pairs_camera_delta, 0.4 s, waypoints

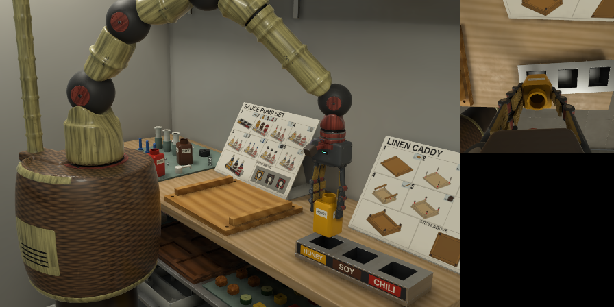R 253 138 1378, -1 96 27, 66 21 -72, 57. Base. Camera 664, 0 -96 -28

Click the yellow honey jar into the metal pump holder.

position x=-1 y=+8 z=+3 rotation rx=+0.0 ry=-0.5 rz=-0.1 grip=-8 | base forward=+0 left=+0 turn_left=+0.0
